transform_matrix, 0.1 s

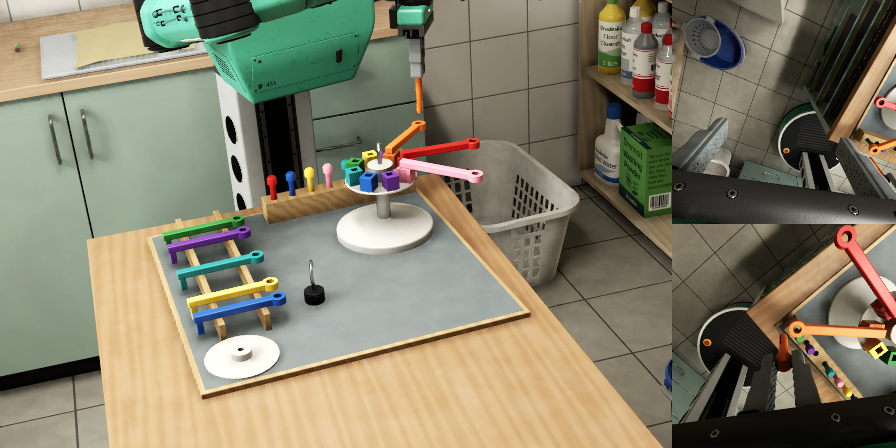R 426 98 1098, 5 -5 -100, 78 -62 7, 16. L 568 349 1238, 0 0 -100, 0 -100 0, 110. Base. Camera 2109 -820 1794, -81 35 -46, 44 89 -9
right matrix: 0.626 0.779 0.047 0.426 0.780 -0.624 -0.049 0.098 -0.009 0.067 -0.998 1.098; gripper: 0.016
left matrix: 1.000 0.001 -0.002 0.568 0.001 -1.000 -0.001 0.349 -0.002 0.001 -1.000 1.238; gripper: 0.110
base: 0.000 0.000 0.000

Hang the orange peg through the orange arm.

right matrix: 0.626 0.778 0.047 0.430 0.779 -0.625 -0.049 0.094 -0.009 0.067 -0.998 1.097; gripper: 0.000
left matrix: 1.000 0.001 -0.001 0.568 0.001 -1.000 0.000 0.349 -0.001 0.000 -1.000 1.238
